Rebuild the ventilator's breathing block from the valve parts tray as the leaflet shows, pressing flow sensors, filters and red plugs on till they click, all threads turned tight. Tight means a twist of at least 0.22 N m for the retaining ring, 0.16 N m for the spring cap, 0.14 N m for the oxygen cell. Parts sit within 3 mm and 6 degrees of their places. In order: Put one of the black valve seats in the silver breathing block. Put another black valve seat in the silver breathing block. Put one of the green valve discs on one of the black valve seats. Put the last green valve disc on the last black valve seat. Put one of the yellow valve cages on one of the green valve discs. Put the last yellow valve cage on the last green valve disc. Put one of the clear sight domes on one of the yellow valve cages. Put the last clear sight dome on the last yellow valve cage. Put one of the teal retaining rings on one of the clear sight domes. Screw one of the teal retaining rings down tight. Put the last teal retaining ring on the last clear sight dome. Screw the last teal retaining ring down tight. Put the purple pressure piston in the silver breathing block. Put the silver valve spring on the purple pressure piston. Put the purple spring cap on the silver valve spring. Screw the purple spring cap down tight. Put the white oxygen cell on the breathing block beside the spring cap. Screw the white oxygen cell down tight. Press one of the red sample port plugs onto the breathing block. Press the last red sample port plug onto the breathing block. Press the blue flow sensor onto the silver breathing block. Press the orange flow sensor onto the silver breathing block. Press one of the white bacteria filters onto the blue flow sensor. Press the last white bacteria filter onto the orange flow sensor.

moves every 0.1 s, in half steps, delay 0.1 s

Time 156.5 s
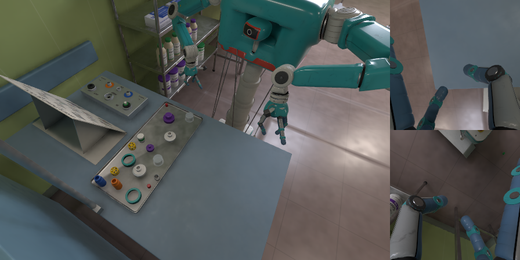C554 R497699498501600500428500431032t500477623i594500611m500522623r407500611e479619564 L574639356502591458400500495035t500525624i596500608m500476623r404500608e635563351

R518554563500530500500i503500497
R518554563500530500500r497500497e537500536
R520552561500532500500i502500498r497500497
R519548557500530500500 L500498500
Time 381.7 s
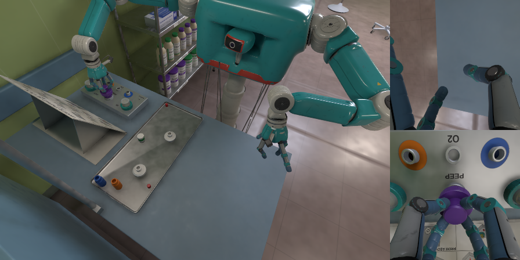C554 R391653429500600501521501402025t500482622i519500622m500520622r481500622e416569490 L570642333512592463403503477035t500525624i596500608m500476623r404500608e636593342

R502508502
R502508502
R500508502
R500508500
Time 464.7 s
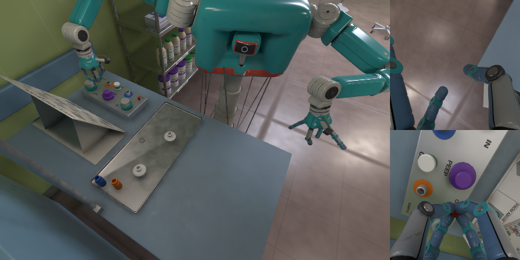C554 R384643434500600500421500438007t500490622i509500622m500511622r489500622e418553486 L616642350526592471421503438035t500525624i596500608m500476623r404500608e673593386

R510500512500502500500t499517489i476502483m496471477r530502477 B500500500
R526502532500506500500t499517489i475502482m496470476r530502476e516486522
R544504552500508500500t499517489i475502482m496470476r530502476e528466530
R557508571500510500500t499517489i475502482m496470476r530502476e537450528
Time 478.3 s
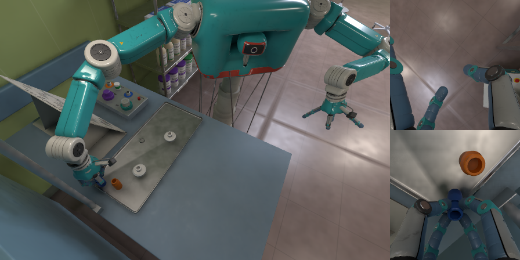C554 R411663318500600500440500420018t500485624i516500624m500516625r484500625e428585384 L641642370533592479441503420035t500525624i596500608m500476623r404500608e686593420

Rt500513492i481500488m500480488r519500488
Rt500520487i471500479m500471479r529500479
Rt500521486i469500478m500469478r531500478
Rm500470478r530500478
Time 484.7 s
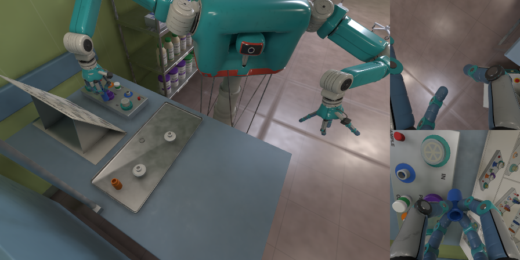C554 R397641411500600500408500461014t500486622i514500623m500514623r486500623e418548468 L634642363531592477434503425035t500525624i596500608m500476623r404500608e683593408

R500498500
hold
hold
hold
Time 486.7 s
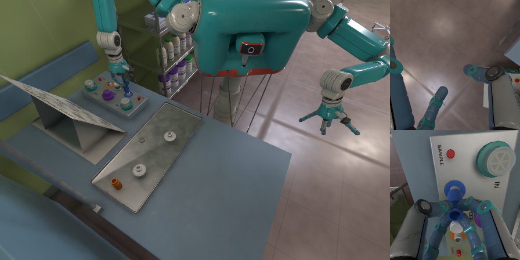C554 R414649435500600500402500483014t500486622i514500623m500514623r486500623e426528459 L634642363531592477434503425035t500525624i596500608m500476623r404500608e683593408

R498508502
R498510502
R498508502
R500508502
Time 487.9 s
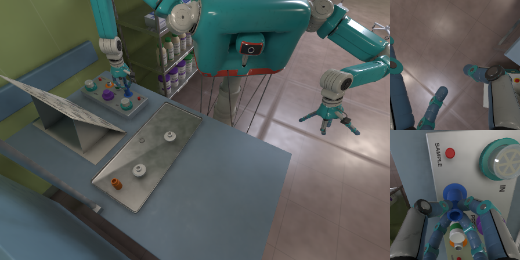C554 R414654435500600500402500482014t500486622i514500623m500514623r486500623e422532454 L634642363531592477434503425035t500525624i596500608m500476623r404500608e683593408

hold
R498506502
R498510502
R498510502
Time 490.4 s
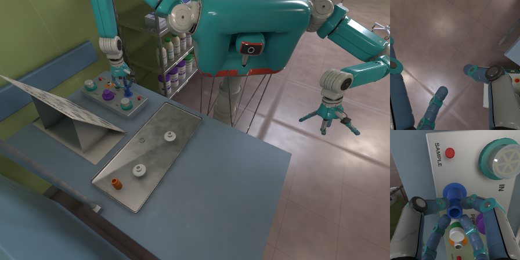C554 R414654435500600500402500482028t500479622i521500622m500520622r480500622e423531454 L634642363531592477434503425035t500525624i596500608m500476623r404500608e683593408

R500482500
R501452496
R512440474500494500500t500499500i501500500m500502500r498500500
R529452439500482500500
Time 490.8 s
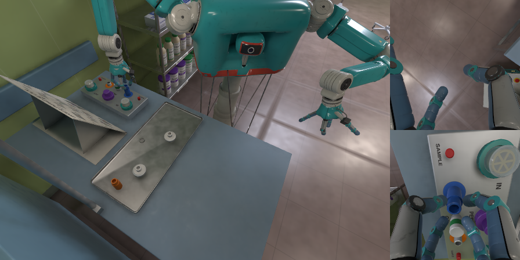C554 R414648434499600500402499482033t500477623i524500623m500523623r477500623e428527459 L634642363531592477434503425035t500525624i596500608m500476623r404500608e683593408

R539472412500474500500
R543488401500474500500t500499500
R541494398500474500500
R539498398500474500500
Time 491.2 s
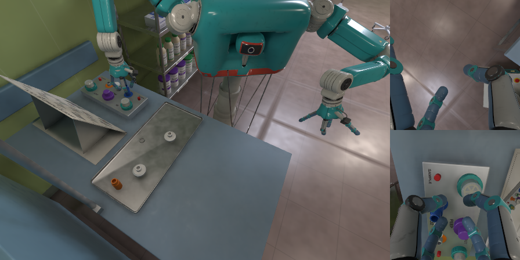C554 R422643415499600500406499465036t500475623i524500623m500525623r475500623e424529452 L634642363531592477434503425035t500525624i596500608m500476623r404500608e683593408

R534500395498474500500
R528500392498474500500
R522498392500474500500
R516498393500474500500
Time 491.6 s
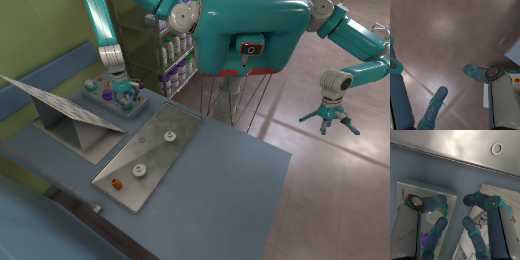C554 R429643391499600500415500447036t500475623i524500623m500525623r475500623e416541440 L634642363531592477434503425035t500525624i596500608m500476623r404500608e683593409

R514500391498474500500
R512500390498474500500
R508498389500474500500
R505498389500472500500
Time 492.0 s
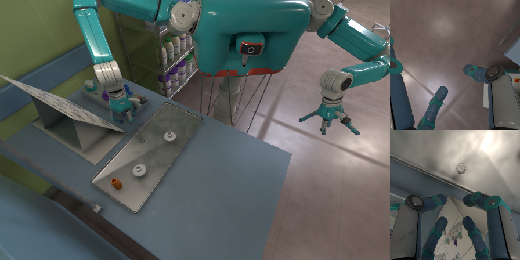C554 R432643367500600500427500432036t500475623i524500623m500525623r475500623e411557425 L634642363531592477434503425035t500525624i596500608m500476623r404500608e683593409

R500498390498472502500e511560418
R494500391498474502500
R488498389498474502500
R483500392498474500500
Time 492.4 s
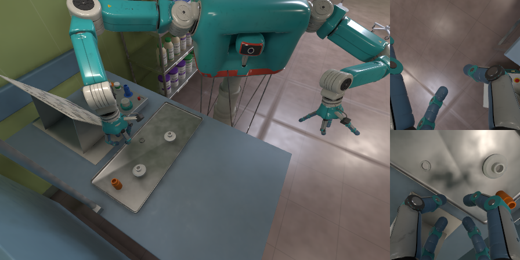C554 R432644343500600500442500418036t500475623i524500623m500525623r475500623e415569407 L634642363531592477434503425035t500525624i596500608m500476623r404500608e683593408

R479504392498474500500
R479510392498474502500
R483522413498480502500
R488536449500488502500
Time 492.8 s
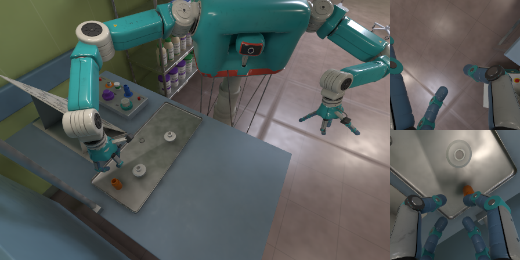C554 R428646320501600500459501409036t500475623i524500623m500525623r475500623e426580389 L634642363531592477434503425035t500525624i596500608m500476623r404500608e683593408

R492534480499494504500
R495516495
R498502502
R500498502498500500500
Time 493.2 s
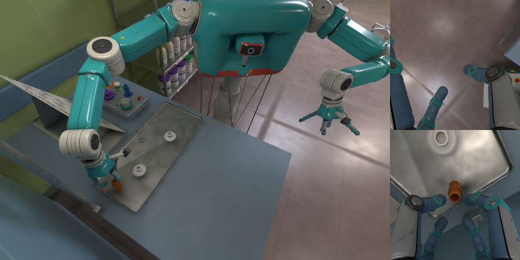C554 R426652315500600500463500407036t500475623i524500623m500525623r475500623e430583386 L634642363531592477434503425035t500525624i596500608m500476623r404500608e683593408

hold
hold
hold
R500496502
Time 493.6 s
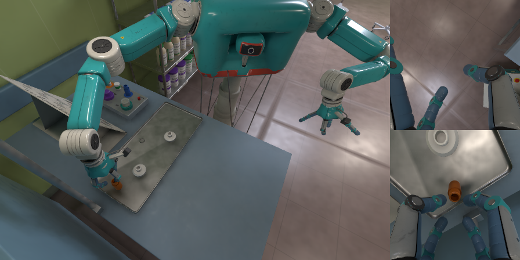C554 R427652315500600500463500407036t500475623i524500623m500525623r475500623e430583386 L634642363531592477434503425035t500525624i596500608m500476623r404500608e683593408

R498496502
hold
R500496502
hold
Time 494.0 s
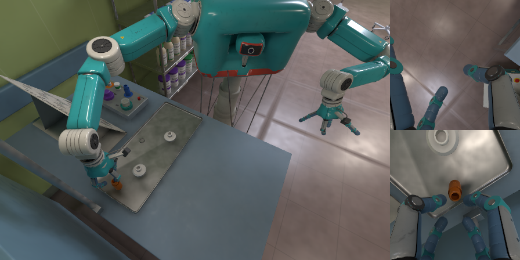C554 R426652315500600500463500407036t500475623i524500623m500525623r475500623e429583386 L634642363531592477434503425035t500525624i596500608m500476623r404500608e683593408

hold
R502524502
R501550504e512522492
R501556504
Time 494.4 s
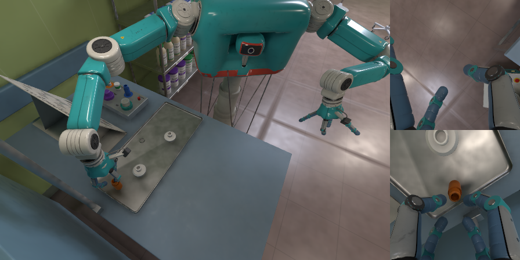C554 R427655315500600500463500407036t500475623i524500623m500525623r475500623e431586386 L634642363531592477434503425035t500525624i596500608m500476623r404500608e683593409

R502544500
R502528502
hold
hold
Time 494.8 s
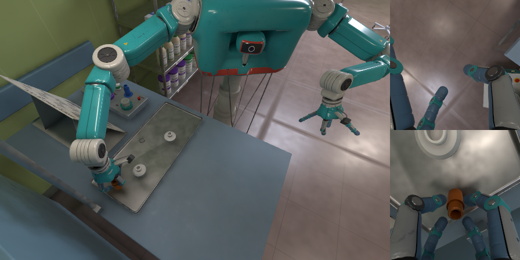C554 R427664315500600500463500407036t500475623i524500623m500525623r475500623e432589385 L634642363531592477434503425035t500525624i596500608m500476623r404500608e683592409

hold
Rt500505500i496500500m500495500r504500500
hold
Rt500505500i496500500r504500500
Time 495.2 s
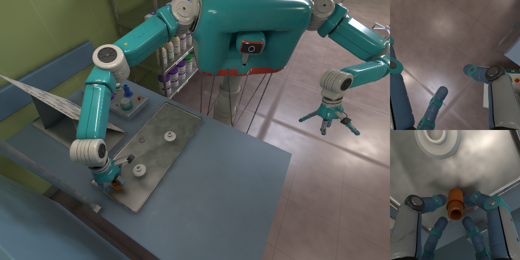C554 R427664315500600500463500407032t500477623i523500623m500523623r477500623e432589385 L634642363531592477434503425035t500525624i596500608m500476623r404500608e683592409

Rt500505500i496500500m500495500r504500500
Rt500505500i496500500m500495500r504500500
Rt500505500i496500500m500495500r504500500
Rt500505500i496500500m500495500r504500500
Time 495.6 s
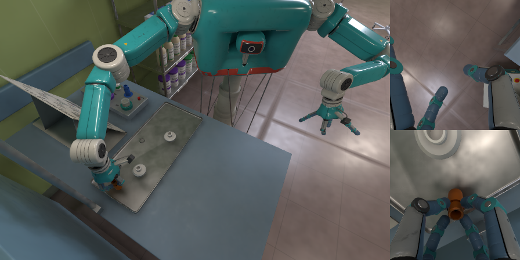C554 R427664315500600500463500407021t500483623i519500623m500518623r481500623e432589385 L634642363531592477434503425035t500525624i596500608m500476623r404500608e683592409

Rt500501500i496500500m500499500r505500500
Ri501500500m500500499
Rt500500499i501500500m500500499r505500500
Rt500507497i492500497m500490496r506500497
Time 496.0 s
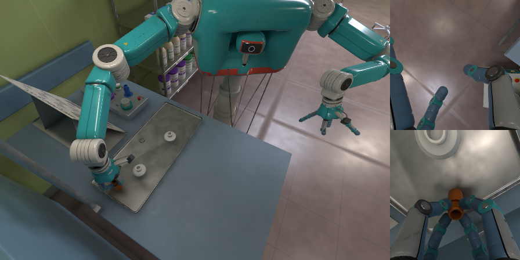C554 R427663315500600500463500407020t500484624i518500624m500517624r485500623e432589385 L634642363531592477434503425035t500525624i596500608m500476623r404500608e683592409

Rt500515492i479500489m500479489r517500490
Rt500518490i475500485m500475486r521500486
Rt500516491
R500482502i476500486r518500489
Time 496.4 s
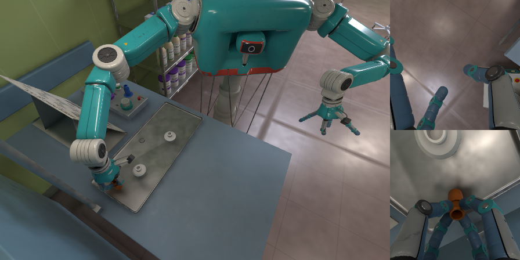C554 R427664315500600500463500407015t500487622i516500623m500516623r488500622e432589385 L634642363531592477434503425035t500525624i596500608m500476623r404500608e683592409

R500452502m501476486
R501422504500502500500m501476486
R500402508500508500500m501476486
R499398524500514500500
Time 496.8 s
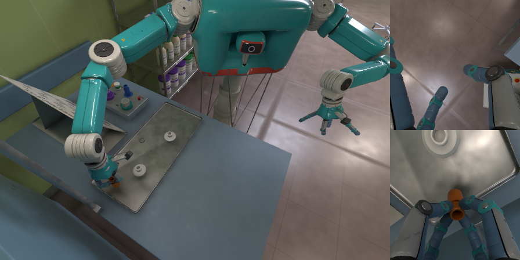C554 R427652316500600500462500408015t500487622i516500623m500516623r488500622e428582387 L634642363531592477434503425035t500525624i596500608m500476623r404500608e683592409

R496406548500518498500
R495428574500520498500t500515491i474501484m501474484r519501488e449442571
R495456595500522500500t500517490i472501481m501472482r522501486e449440581
R496480607502522500500t500519488i469501478m502469479r524501483
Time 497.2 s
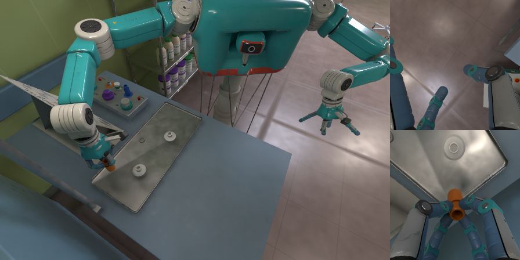C554 R426635327500600499449499414015t500487622i516500623m500516623r488500622e418569402 L634642363531592477434503425035t500525624i596500608m500476623r404500608e683592409

R495492611502522498500t500520487i468501477m502468478r525501482
R492496611500522498500i468501477m502468478r525501482
R490498610500520498500i468501477m502468478r525501483
R486498609502520498500i468501477m502469478r525501483
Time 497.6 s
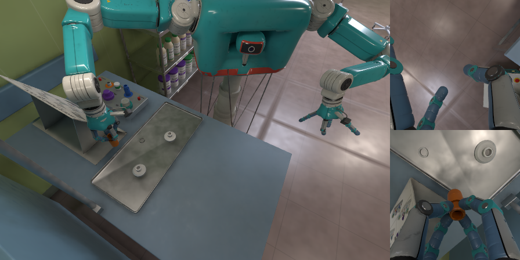C554 R425633351499600499436499423014t500488622i516500623m500516623r488500621e412557422 L634642363531592477434503425035t500525624i596500608m500476623r404500608e683592409

R482498607502522498500t501519488i468501477m502469478r525501483
R476498605500522498500t501519488i468501477m502468478r524501483
R472500607500520500500t501519488i468501477m503468478r524501483
R470498606500520500500t501519488i468501477m503468478r524501483
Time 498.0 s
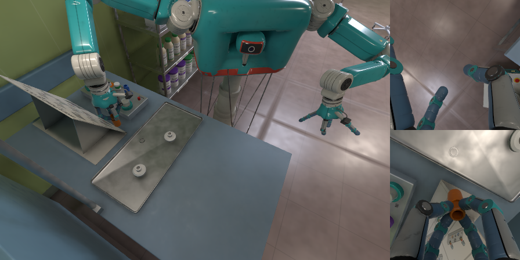C554 R420633374500600500424500435014t500488622i516500623m500516623r488500621e415542439 L634642363531592477434503425035t500525624i596500608m500476623r404500608e683592409

R470498604500522498500t501519488i468501477m503468478r524501483e529448565
R468498604500522498500t501519488i468501476m503468478r524502483
R467498601500520500500t501519488i468501476m503468478r524502483
R463498603502520500500t501519488i468502476m503468478r524502483
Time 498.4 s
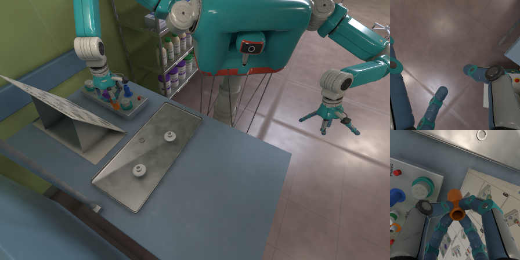C554 R414633397500600499415500447014t500488622i516500623m500516623r488500621e422531452 L634642363531592477434503425035t500525624i596500608m500476623r404500608e683592409

R461498600502522500500t501519488i468502477m503469478r524502483
R457498599502522500500t501519488i468502477m503469478r524502483
R453498599500520500500t501519488i468502477m503468478r524502484
R450500596500520498500t501519489i468502477m504468478r524502484e525476507
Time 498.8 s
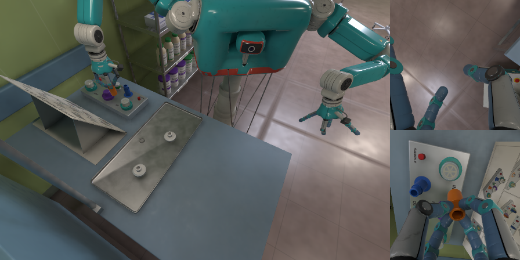C554 R405633419500600500408500462014t500488622i516500623m500516623r488500621e429526463 L634642363531592477434503425035t500525624i596500608m500476623r404500608e683592409

R446500593500522500500t501519489i468502477m504468478r524502484e520468471
R442500592502522502500t501519488i468502476m504469478r524502484e510484482
R443504590502520502500t501519488i468502476m504468478r524502484e497508514
R446524585500520500500t501519488i468502476m504468478r524502484e481528525
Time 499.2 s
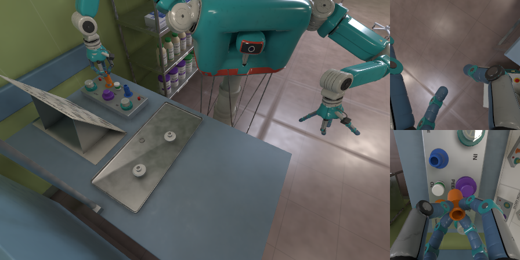C554 R394634439500600500403500477014t500488622i516500623m500516623r488500621e431523461 L634642363531592477434503425035t500525624i596500608m500476623r404500608e683592409

R454548574500520500500t501519488i468502476m504468478r523502484e466544516
R469560551500516500500t501519488i468502476m504468478r523502484e463548503
R485560523502510500500t501519488i468502476m504468478r523502484
R497542505t501519488i468502476m504468478r523502484
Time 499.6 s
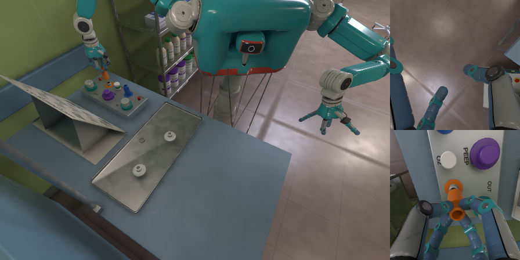C554 R385644453500600500401500490014t500488622i516500623m500516623r488500621e424532463 L634642363531592477434503425035t500525624i596500608m500476623r404500608e683592409

R500518500t501519488i468502476m504468478r523502485
Rt501519488i468502476m504468478r523502485
Rt501518489i468502476m504468478r523503485
Rt501518489i467502476m504468478r523503485
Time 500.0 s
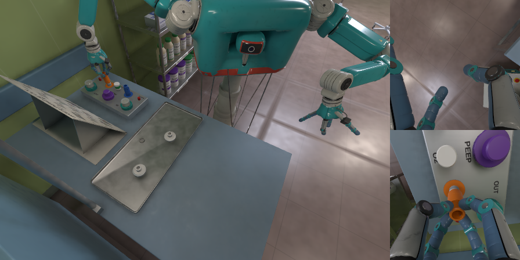C554 R385649453500600500400500491014t500488622i516500623m500516623r488500621e422534461 L634642363531592477434503425035t500525624i596500608m500476623r404500608e683592409

Rt501518489i467502476m504468478r523503485
Rt501518489i468502476m504468478r523503485
Rt501518489i468502476m505468478r523503485
R502500500t501518489i468502476m505468478r522503485
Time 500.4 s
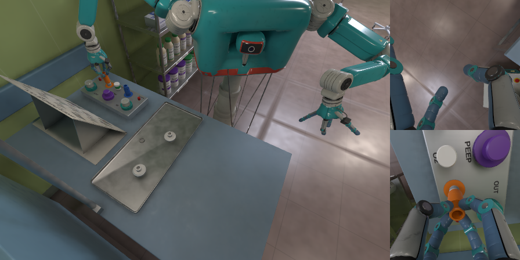C554 R385648453500600501400500490014t500488623i516500623m500516623r488500622e422534461 L634642363531592477434503425035t500525624i596500608m500476623r404500608e683592409

Rt501518489i468503476m505468478r522503486
Rt501518489i467503476m505468478r522503486
Rt501518489i467503476m505468478r522503486
R500498502498500500500t501518489i467503476m505468478r522503486
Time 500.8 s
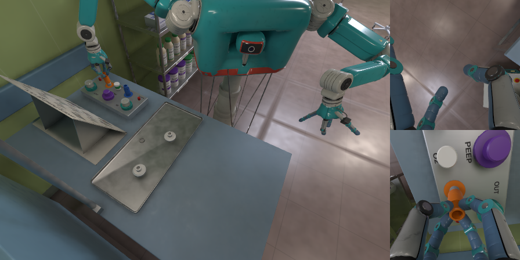C554 R385649453500600501400500490014t500488623i516500623m500516623r488500622e422534461 L634642363531592477434503425035t500525624i596500608m500476623r404500608e683592409

R501498504494500501500t501518489i468503476m505468478r522503486
R503500507493502505500t501518489i468503476m505468478r522503486
R503504505495502503500t502518489i468503476m505468478r522503486
R502508502498500502500t502518489i468503476m505468478r522503486
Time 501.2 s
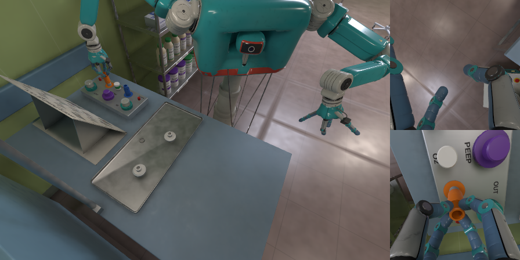C554 R386649454498600497400498491014t500488623i516500623m500516623r488500622e423534464 L634642363531592477434503425035t500525624i596500608m500476623r404500608e683592409

R500510500t502518489i468503476m505468478r522503486
R500510500t502518489i468503475m505468477r522503486
R500508500t502518489i467503475m505468477r522503486
R500508500t502518489i468503476m505468477r521503486
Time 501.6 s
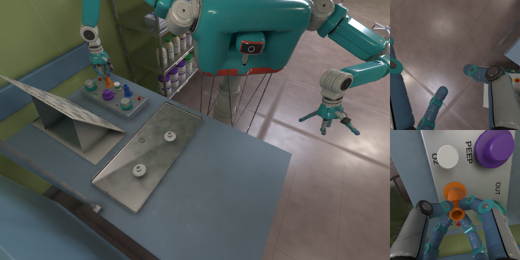C554 R386652453498600496400497491014t500488623i516500622m500516623r488500622e422536464 L634642363531592477434503425035t500525624i596500608m500476623r404500608e683592409

R500506502t502518489i468503476m505468477r521504486
R500504502t502518489i468503476m505468477r521504486
R500504500t502518489i468503476m505468477r521504486
R500504500t502517489i468503476m506468477r521504486
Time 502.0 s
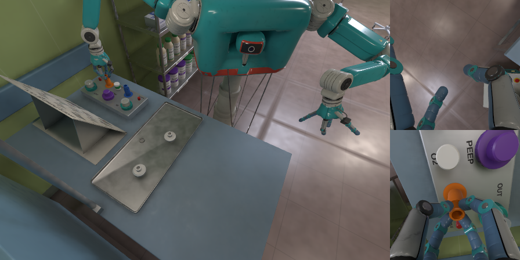C554 R386653454498600496400498491014t500488623i516500622m500516623r488500622e421537464 L634642363531592477434503425035t500525624i596500608m500476623r404500608e683592409

R500504500t502517489i468503476m506468477r521504486
R500504500t502517489i468503476m506468477r521504486
R500504502t502517490i468503476m506468477r521504487
R500506502t502517490i468503476m506468477r521504487
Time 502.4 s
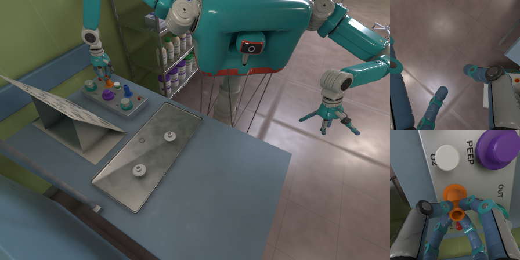C554 R386654453498600496400497491014t500488622i516500622m500516623r488500621e421538464 L634642363531592477434503425035t500525624i596500608m500476623r404500608e683592409

R500510500t502517490i468503476m506468477r520504487
R500510500t502517490i468503476m506468477r520504487
R500512500t502517490i468503476m506468477r520504487
R500514500t502517490i468503476m506468477r520504487
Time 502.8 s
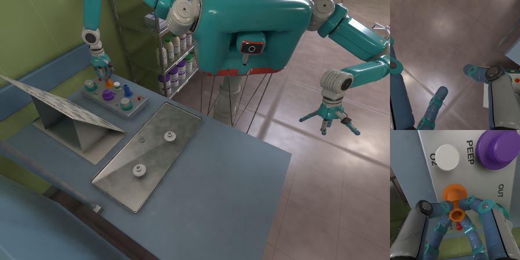C554 R386654454497600496400497491014t500488622i516500622m500516623r488500621e421538464 L635642363531592477434503425035t500525624i596500608m500476623r404500608e683592409

R500516500t502517490i468503476m506468478r520504488
R500518502t500521487i470500480m500469479r526500482
R498500502
hold
